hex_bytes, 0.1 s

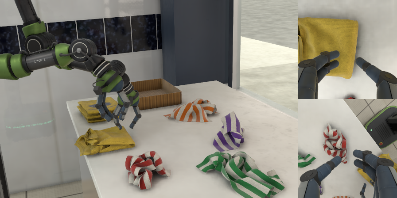R -131 422 1161, 8 100 3, -94 7 32, 25, tips 0 -21 146, 12 20 147, -12 21 147. L -127 579 1472, -17 98 -5, 93 17 31, 34, tips 0 26 146, 12 -25 147, -12 -25 147. Base. Camera 644, -2 30 95, 100 5 0

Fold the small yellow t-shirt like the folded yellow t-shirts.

800800800800800800CE98008008008008008008008008007FC81884F800800800BAD800800800800800800800800800800800800
